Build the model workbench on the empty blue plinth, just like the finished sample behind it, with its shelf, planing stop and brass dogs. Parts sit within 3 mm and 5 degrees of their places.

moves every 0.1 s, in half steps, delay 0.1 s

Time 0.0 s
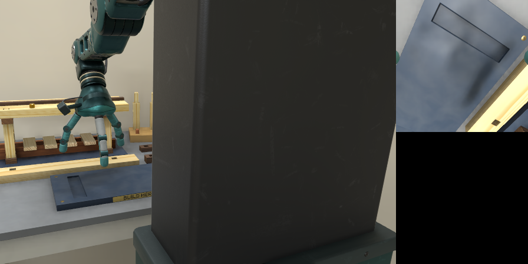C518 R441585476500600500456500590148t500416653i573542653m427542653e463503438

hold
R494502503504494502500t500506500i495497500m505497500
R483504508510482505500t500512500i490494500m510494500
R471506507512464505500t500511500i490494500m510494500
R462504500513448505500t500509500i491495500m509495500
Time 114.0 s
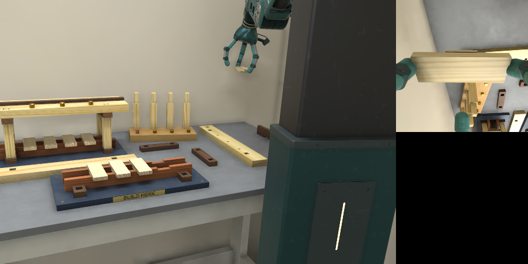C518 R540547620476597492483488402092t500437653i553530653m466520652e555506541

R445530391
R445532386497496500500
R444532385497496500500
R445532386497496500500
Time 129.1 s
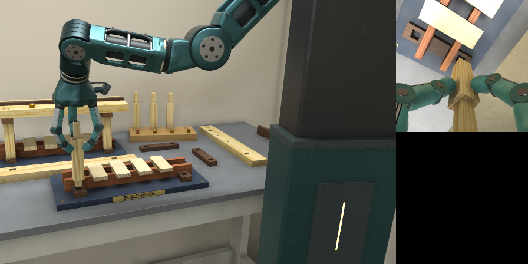C518 R435577457501600494543494410022t500483652i518510652m483510651e506519459

R500506500i485496493m515496493
Ri485496493m515496493
R502502501i484495493m515496493
Ri484495493m516496493
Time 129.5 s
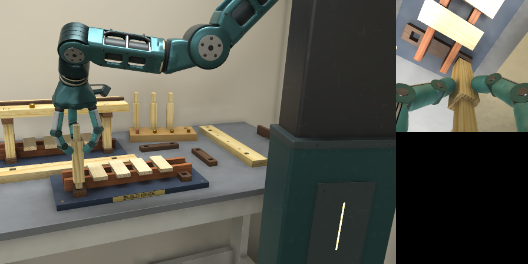C518 R435578457502600495542495410022t500483652i518510652m483510651e506518459

R500502500i484495493m516496493
R498502499t500505498i484496493m515496493
R500502497i484496493m515496493
R501502498i484496493m515496493
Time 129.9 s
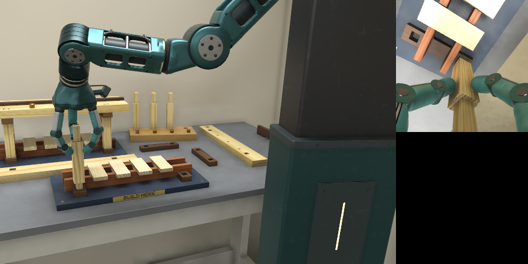C518 R435578457502600495542495410022t500483652i518510652m483510651e506518459

R502502501i484496493m516496493
R502506501i484496493m516496493
R502512501i484496493m515496493
R500516500i485496493m515497493
R500500500i485496494m515497494
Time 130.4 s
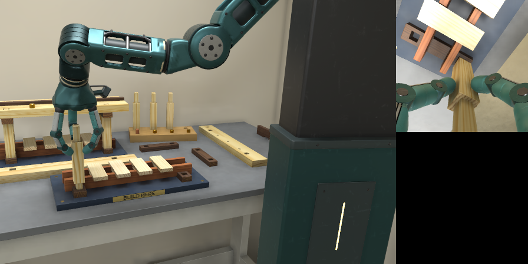C518 R435579457501600495542495410021t500483652i518510651m483510651e506518459

Ri485496493m515497494
Rt500502499i484496493m515497494
Ri484496493m516497493
Ri484497493m515497493
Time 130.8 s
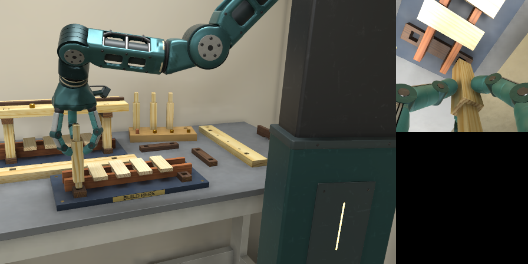C518 R435579457502600495542495410020t500485651i518510651m483510651e506518459

Ri484497493m515497494
Ri484497493m515497494
R500496500i484497493m515497494
R500492500t500501499i484497493m516497493
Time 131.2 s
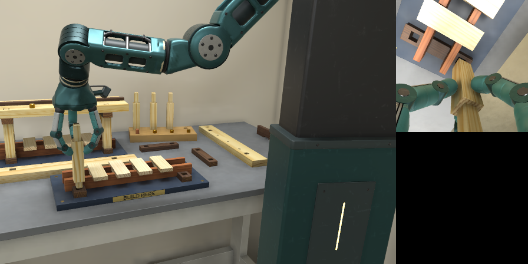C518 R435578457502600495542495410020t500485651i518510651m483510651e506518459

Ri484497493m516497493
Ri484497493m516497493
Ri484497493m516498494
Rt500501500i484497493m516498494
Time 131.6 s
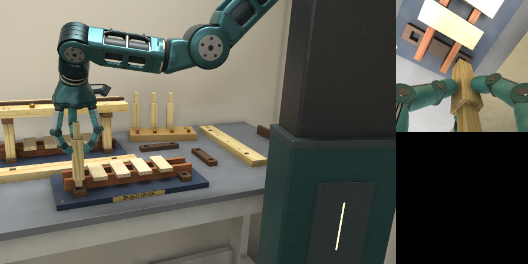C518 R435577457502600495542495410021t500485651i518510651m483510651e506518459

Ri484497493m516498494
R500502503i484497493m516497493
R499506504498500499500i484497493m516497493
R499508504i484497493m516497493
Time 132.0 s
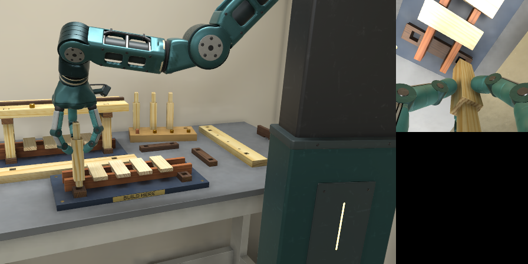C518 R435578457502600495542495410021t500484651i518510651m483510651e506518459

Ri484497493m516497493
R502502501i484497493m516497493
R502502501i484497493m516497493
Ri484497493m516497493
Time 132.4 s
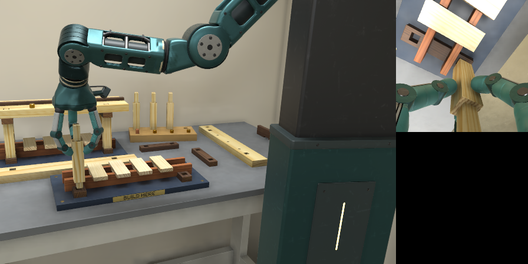C518 R435579458502600495542494410021t500484651i518510651m483510651e506518460

R497502500i484497493m516497493
R498502499i484497493m516497493
R500500497i484497493m516497493
R501500498i484497493m516497493
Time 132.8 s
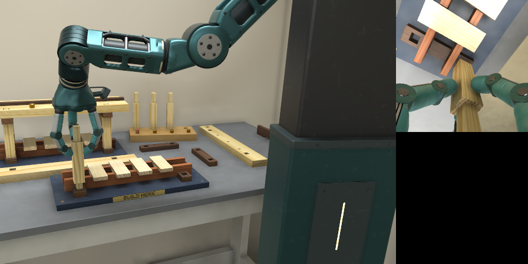C518 R435579458503600495542494410021t500484651i518510651m483510651e505518460

R502502501i484497493m516497493
R502504501i484497493m516497493
R502508501i484497493m516497493
R500510500i485497494m515498494
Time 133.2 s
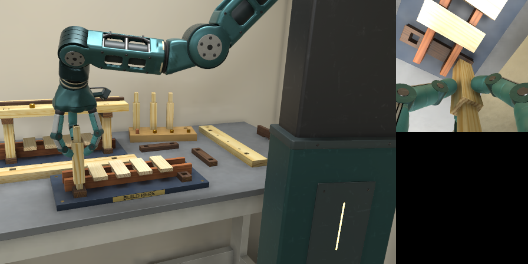C518 R435580458502600495542494410021t500485651i518510651m483510651e505518460

R500512500t500499500i489498496m511499496
R500512500i489498496m511499496
R500510500i487497495m512498495
R500508500t500502499i494497498m505497498
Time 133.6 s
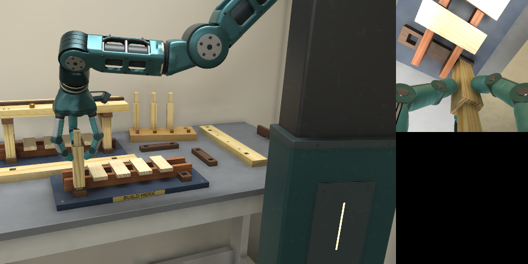C518 R435583458503600495542494410022t500484651i518510652m483510651e505518460

R500506500t500501499i495497498
R500504500
R500502500t500501500i493496497
hold
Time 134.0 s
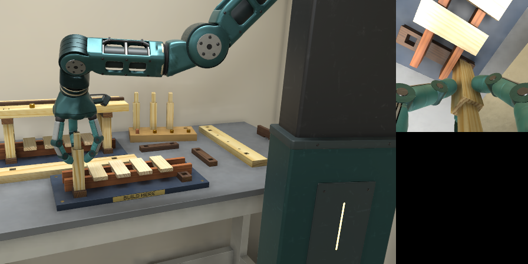C518 R435584458502600495542494410021t500485651i518511652m482510651e505518460

Ri494497497
Rt500501499i494496497
Ri497498499m503498499
Rt500499500i500500501m499500500
Ri501501500
Rt500498501i502501500m498501500
Rt500497501m498501500
Rt500496500i503502500m497502500
